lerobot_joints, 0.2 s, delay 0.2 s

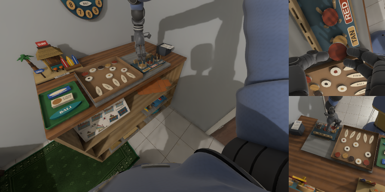R joints 127 25 -123 93 -72 32 -30, 823 -147 105, 1 1 -100, -100 -6 -1, 38, tips 0 -31 159, 15 32 161, -15 27 159. Torso joints 461. Base. Camera 133 -22 455, 65 -15 -74, -23 -97 0
{"j1.pos": 126.8, "j2.pos": 24.8, "j3.pos": -123.3, "j4.pos": 93.2, "j5.pos": -71.7, "j6.pos": 31.5, "j7.pos": -29.8, "grip.pos": 25, "thumb_x.pos": 0.0, "thumb_y.pos": -31.0, "thumb_z.pos": 158.9, "index_x.pos": 15.2, "index_y.pos": 32.5, "index_z.pos": 160.7, "middle_x.pos": -15.2, "middle_y.pos": 27.3, "middle_z.pos": 158.7, "t1.pos": 461.3, "forward.pos": 0.0, "left.pos": 0.0, "turn_left.pos": 0.0}

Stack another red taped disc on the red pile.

{"j1.pos": 126.3, "j2.pos": 28.1, "j3.pos": -126.1, "j4.pos": 89.1, "j5.pos": -73.1, "j6.pos": 31.0, "j7.pos": -31.0, "grip.pos": 15, "thumb_x.pos": 0.0, "thumb_y.pos": -25.5, "thumb_z.pos": 156.7, "index_x.pos": 15.2, "index_y.pos": 25.8, "index_z.pos": 158.4, "middle_x.pos": -15.2, "middle_y.pos": 26.6, "middle_z.pos": 158.2, "t1.pos": 461.4, "forward.pos": -0.1, "left.pos": 0.1, "turn_left.pos": 0.0}
